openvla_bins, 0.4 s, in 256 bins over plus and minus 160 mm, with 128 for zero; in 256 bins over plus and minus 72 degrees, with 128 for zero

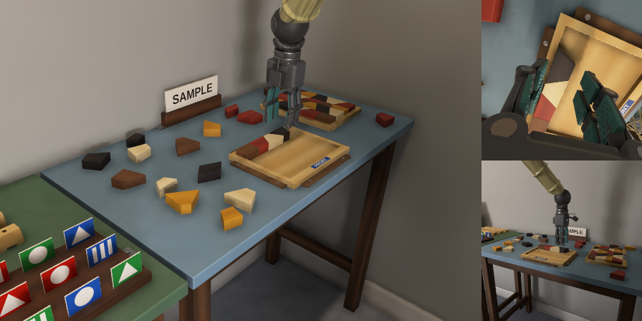R 104 -111 1153, -4 87 49, 80 31 -51, 48. Camera 530, 4 -87 -48

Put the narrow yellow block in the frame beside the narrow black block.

110 146 75 129 79 102 109
